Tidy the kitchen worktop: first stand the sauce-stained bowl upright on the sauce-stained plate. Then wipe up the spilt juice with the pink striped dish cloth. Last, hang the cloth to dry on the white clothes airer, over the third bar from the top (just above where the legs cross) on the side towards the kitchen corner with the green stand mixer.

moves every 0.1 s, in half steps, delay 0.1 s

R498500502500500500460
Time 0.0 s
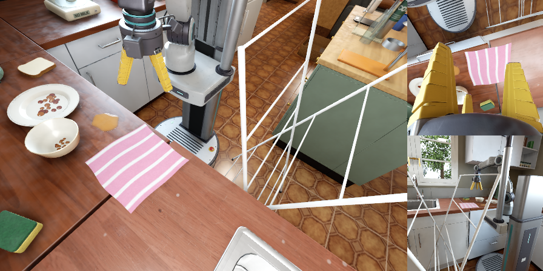C552 R469583356500600500580500440101e479507420

R486506499498498500460
R466516498492494500460
R442530495485488503500
R422538492480484507460
R408544489480482510462
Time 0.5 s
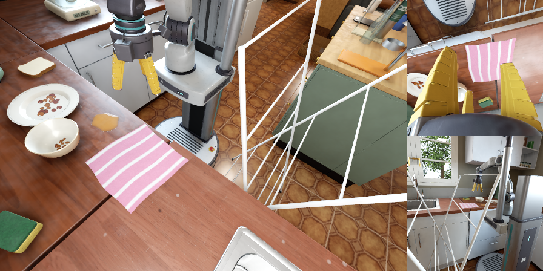C552 R461588355498600493584498445084e477507421

R402548490479480514500
R400550491481478517500
R400550491482476519500
R400548491483476523500
R399548493485478526500
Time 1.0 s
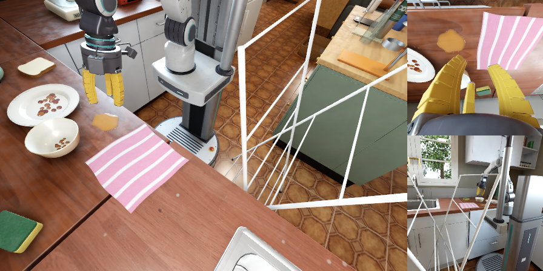C552 R436601352487596474593503464051e470509420

R403546494487478526500
R407544495491478527500
R421536496494482523500
R440526497494486519500
R462516499495492513500
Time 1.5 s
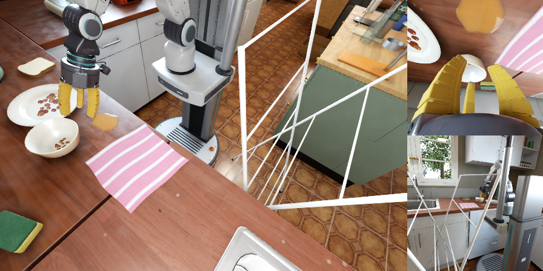C552 R413612349473588462596521481051e459514414

R481508503
hold
hold
hold
hold
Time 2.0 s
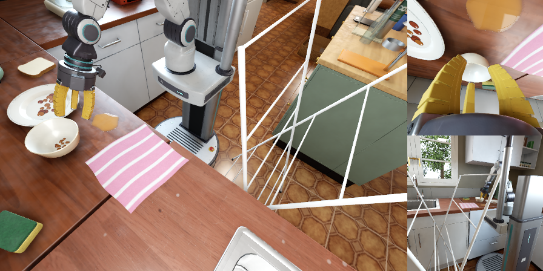C552 R410614349470587460595525483051e457515413

hold
R498498502
hold
hold
R498504500
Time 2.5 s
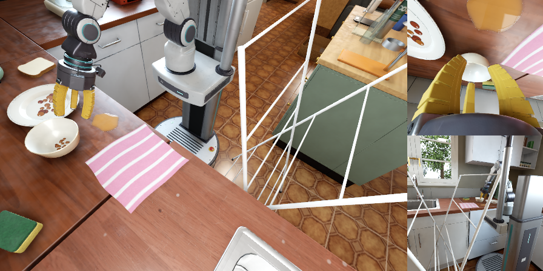C552 R410613350470587460595525483051e457515413

R495516495
R492528490
R488538488
R488540486
R488540488
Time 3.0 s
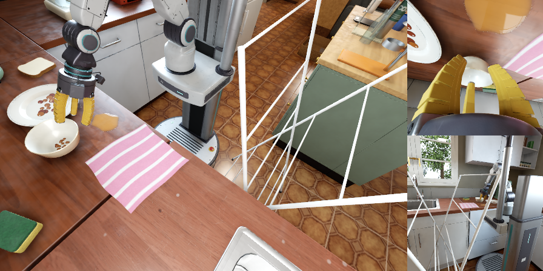C552 R408620347470587460595525483051e454518409

R488538488
R490534490
R493524493
R497512495
R498504500
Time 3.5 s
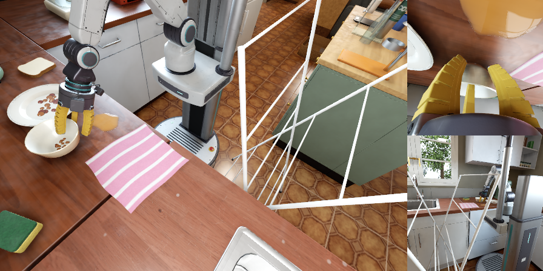C552 R406629344470587460595525483051e449524403

hold
R500500502500500500460
R500500502500500500460
R500498502500500500460
hold
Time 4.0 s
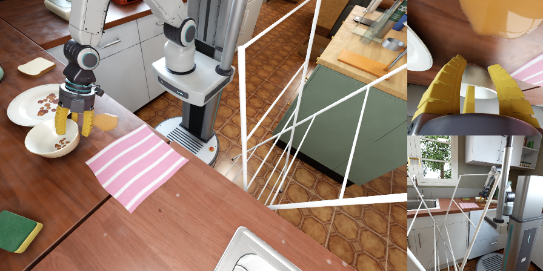C552 R406629344470587460595525483050e449525402

R498500500500500500460
R498500500500500500460
R498500500500500500466
hold
hold
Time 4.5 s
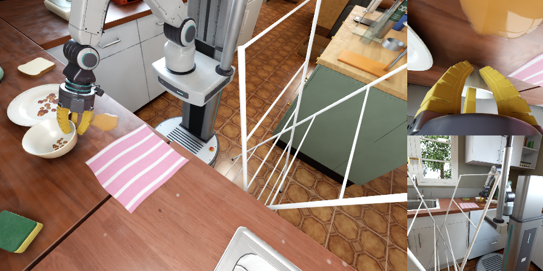C552 R406629344470587460595525483013e449525402

hold
hold
R500498502500500500500
hold
hold
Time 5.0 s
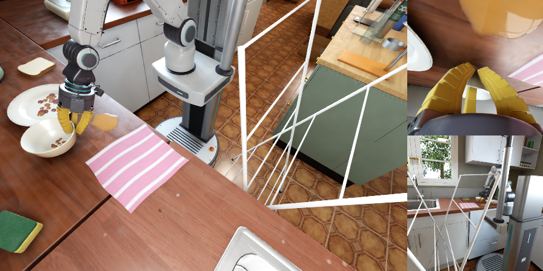C552 R406629344470587461595525483007e449525402

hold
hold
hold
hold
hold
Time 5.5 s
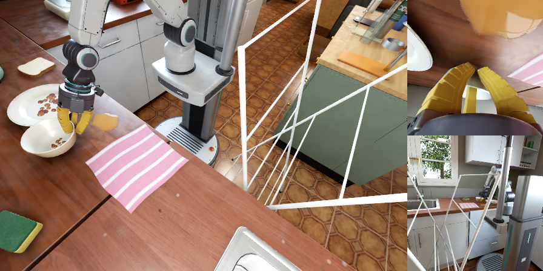C552 R406629344470587461595525483007e449525402

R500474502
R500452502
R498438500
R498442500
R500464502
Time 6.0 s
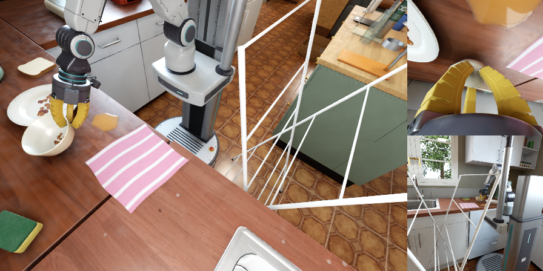C552 R405619344470587461595525483016e452521406

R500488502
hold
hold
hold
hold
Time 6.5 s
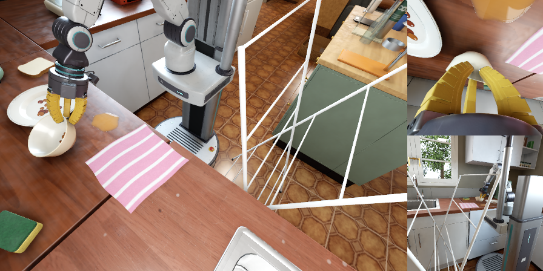C552 R406616344470587460595525483015e453519408

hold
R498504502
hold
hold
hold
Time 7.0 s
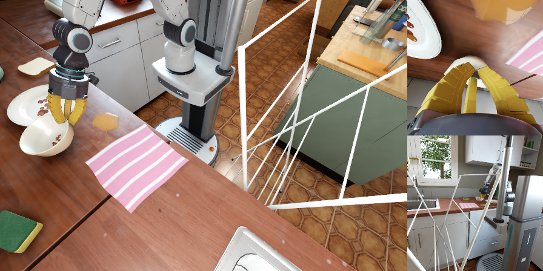C552 R405617344470587461595525483008e453519408

hold
R486498520500504500500
R472498542498510502500
R457496565498516502500
R446496582498520502500
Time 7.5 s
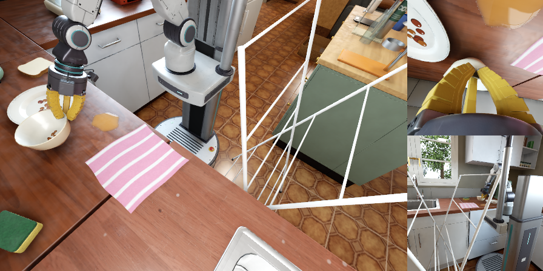C552 R402617350468587462594525478007e452518410

R440498591500524500500
R438498594500526500500
R435498596500526502500
R438500592500524502500
R449508576500520502500
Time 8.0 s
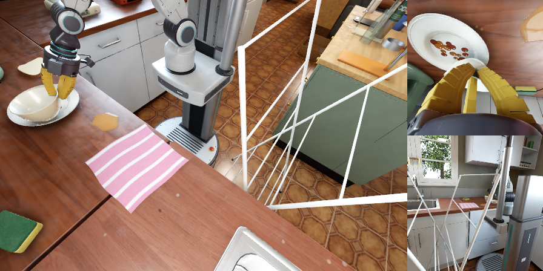C552 R386617374460587470587525457006e447516419

R463520556500514502500
R478530532500508502500
R492532511
R498520502
hold
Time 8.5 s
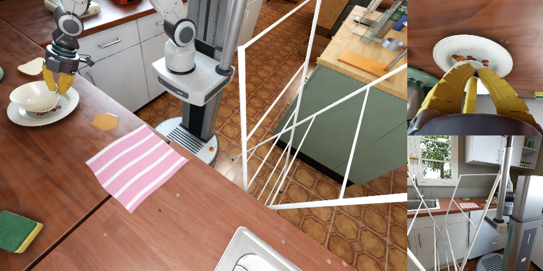C552 R379623383457586473582525449006e441518422

R502502500
hold
hold
R500504498
R500508498
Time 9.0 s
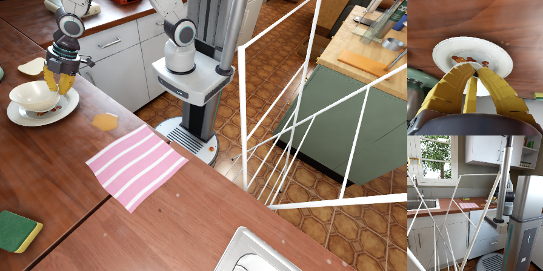C552 R379623384457586473582526449005e441519422

R500512500
R498512500
R500512498
R500512498
R500514498
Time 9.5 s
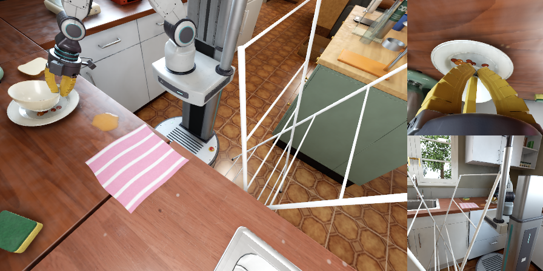C552 R380626384457586473582526449005e440520421

R498514500
R498514500
R500512498
R500512498
R498500500500500500500
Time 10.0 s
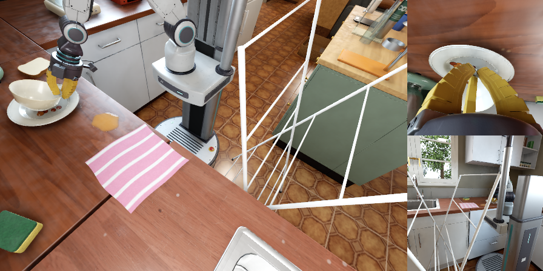C552 R380628384456586473582526449005e438521420

hold
hold
hold
hold
hold
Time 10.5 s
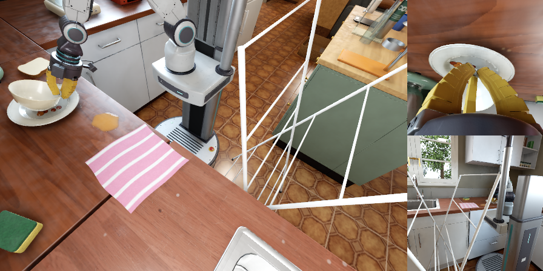C552 R379628384456586473582526449005e438521420

R500502500500500498532
hold
R500500498
hold
hold
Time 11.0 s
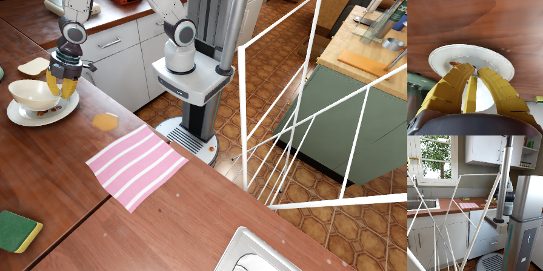C552 R380628384457586473582526449013e438521420

R500500500
hold
hold
hold
hold
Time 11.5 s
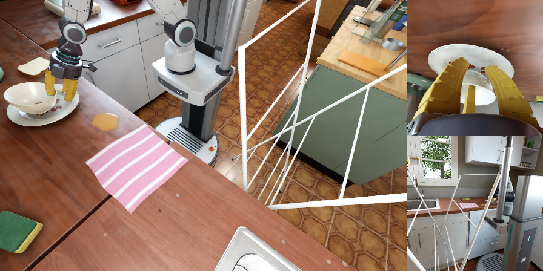C552 R380628383457586473582526449039e438521420

R507480505
R516456511
R530432516500500498500
R541422510499502496511
R558434482498504487500
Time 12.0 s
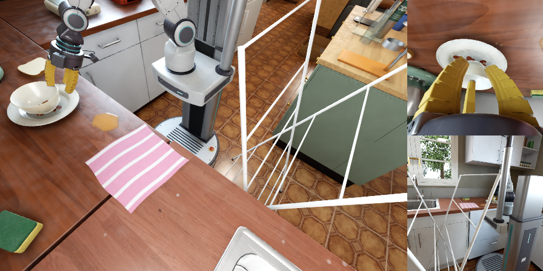C552 R384617386457586473582525449039e445516424

R574458455500504478500
R580478433501504474500
R581488426503506474500
R582492422505506474500
R584492420507506475500
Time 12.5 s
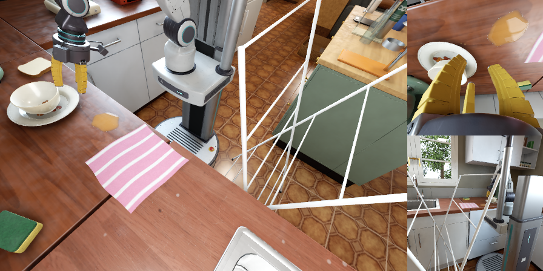C552 R404608372474594476583509445051e457510424

R586492420508508477500
R586490422512508478500
R586490422514508480500
R584492422515510483500
R581492426515510486500
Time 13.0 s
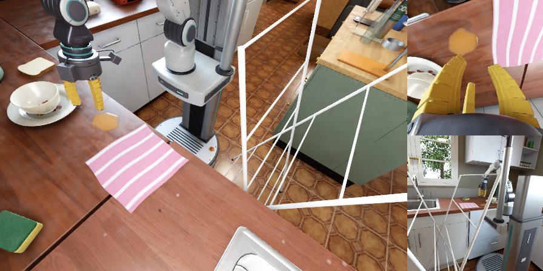C552 R427605352492599487579498439051e461514413

R576492433516508489500
R559494446514508492500
R540496463509506496500
R520498481505504497500
hold
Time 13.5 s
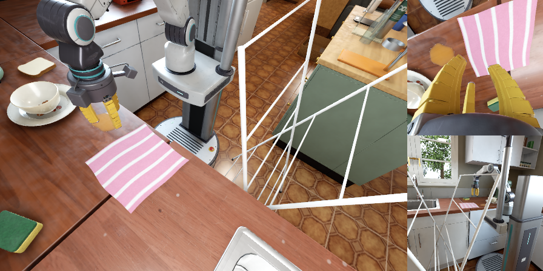C552 R443603337500600500575500434051e464522398

hold
hold
hold
hold
R498498502
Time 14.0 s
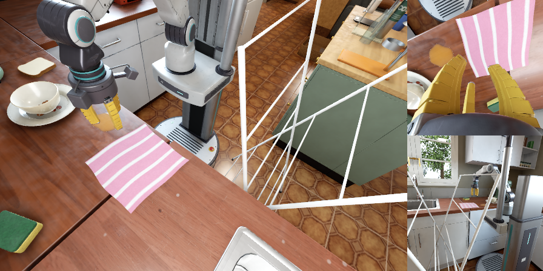C552 R443603337500600500574500433051e465522397

hold
hold
hold
R500502502
R500512502e500512500
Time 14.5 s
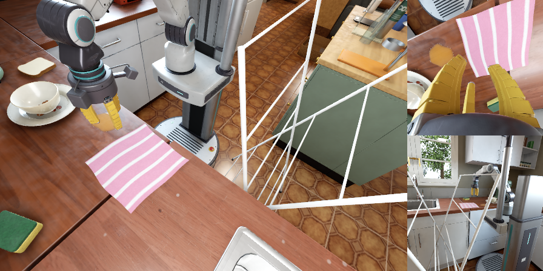C552 R443603337500600500574500433051e465522397

R498526502e500528500
R498540502e500540500
R498550502e498544498
R500550502e500542498
R498542502e500540500
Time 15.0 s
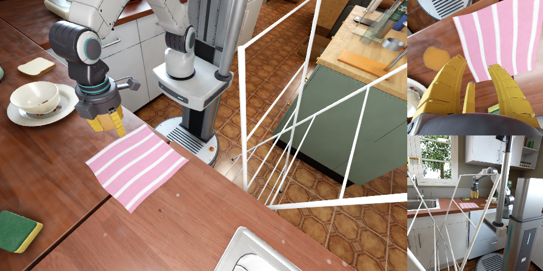C552 R443613337500600500574500433051e465530397

R498536502e500540502
R498540502e500542500
R498540502e500542500
R500542502e500542500
R500540500e500542500
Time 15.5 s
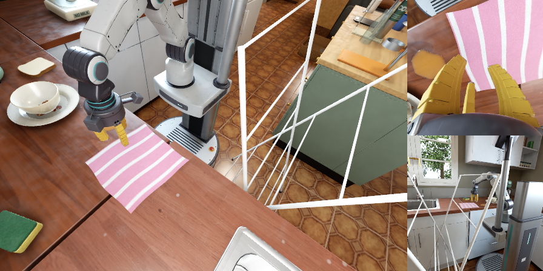C552 R443625337500600500574500433051e464541397

R498540500e500542500
R498536502e500540502
R498524502e501536504
R500510502
R500502502
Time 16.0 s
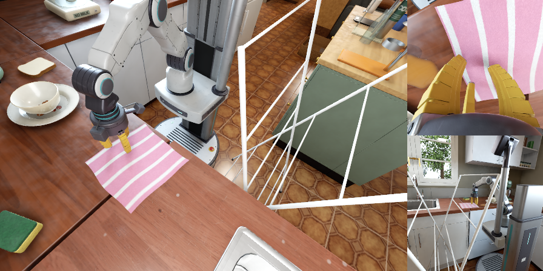C552 R443634337500600500574500433051e465552397

hold
hold
hold
hold
R500504502500500500500
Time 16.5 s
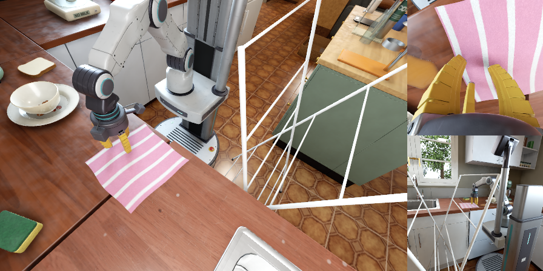C552 R443634337500600500574500433051e465553397

R502508502
R502510502500502500500
R500510502
R498512502
R498512502
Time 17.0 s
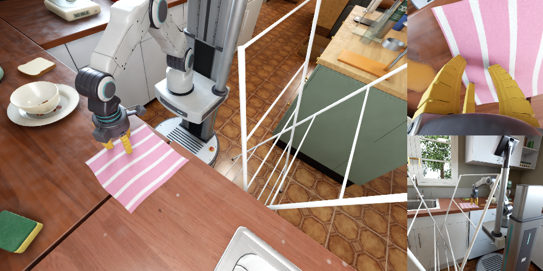C552 R444636337500600500574500433051e465553397

R498500502
hold
hold
hold
hold
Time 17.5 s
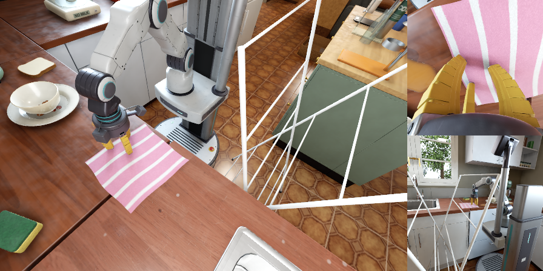C552 R444636337500600500574500433051e465553397

hold
hold
R500502502
R500504502500500500490
R498504502500500500490
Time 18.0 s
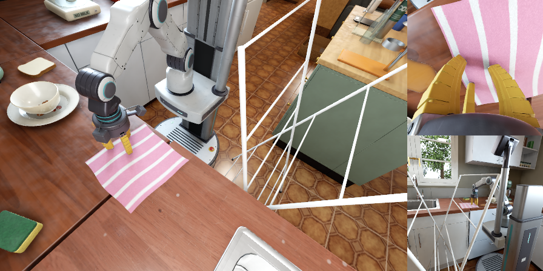C552 R444636337500600500574500432051e465553397

R498504502500500500490
hold
R500506502500500500490
R500506502500500500490
R500506502500500500490
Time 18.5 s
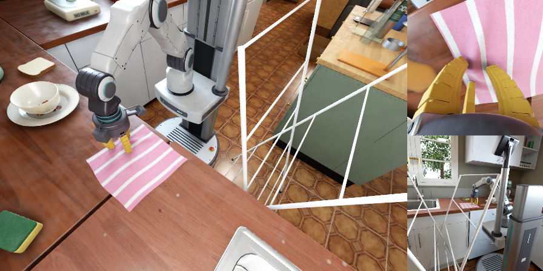C552 R444636338500600500574500432043e465553397

R498504500500500500490
hold
R500506502502500500490
R500506502502500500490
R500506502500500500490
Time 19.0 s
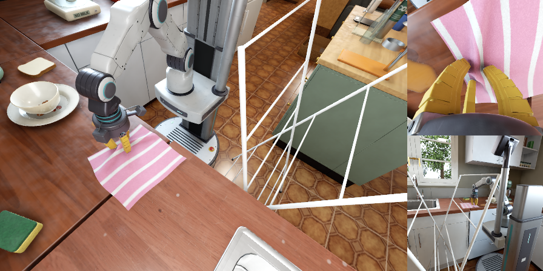C552 R444636337500600500574500432031e465553397

R498504502500500500490
R498504502500500500490
R498504502500500500490
R500504502500500500492
R500504502500500500494
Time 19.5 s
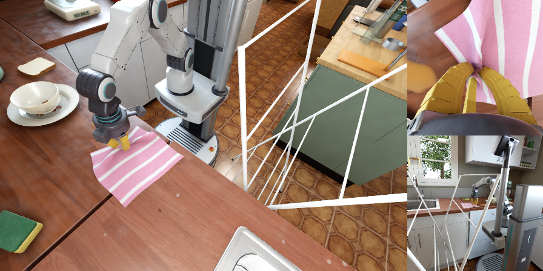C552 R444637337500600500574500432010e465553397

R500504502500500500495
hold
R498506500
hold
hold
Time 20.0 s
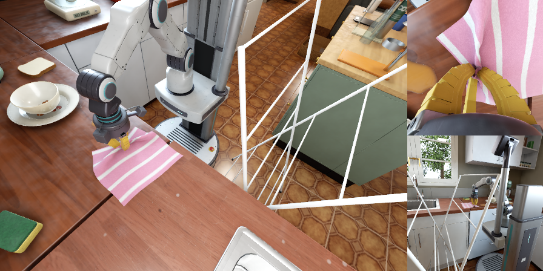C552 R444637337500600500574500432005e465553397

R498506502
R484506511502500500490
R466506520
R452504528
R447504531
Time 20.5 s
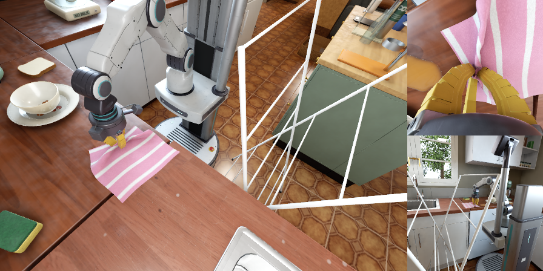C552 R439637340500600500574500432005e463553397

R447506531
R447506531
R447506533
R447506533502500498500
R454506538
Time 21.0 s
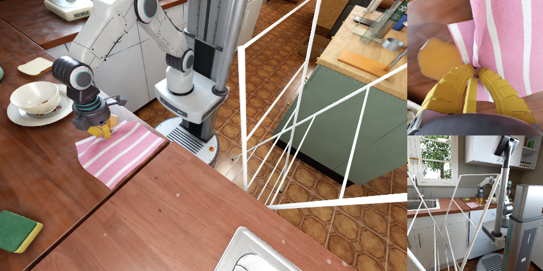C552 R426637348500600500574500432003e457552401

R463506544
R480506553
R497506558
R514506557
R524504555
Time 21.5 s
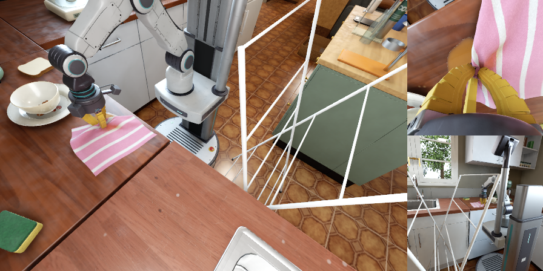C552 R420637360500600500574500432003e455549408

R534504549
R540504538
R533504510
R516504479
R491506462
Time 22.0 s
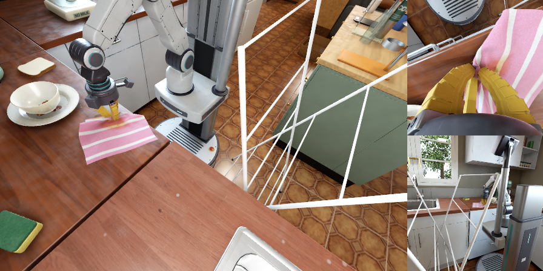C552 R428637368500600500574500432003e461543416

R469506458
R454506463
R446506472
R444506485
R443506500
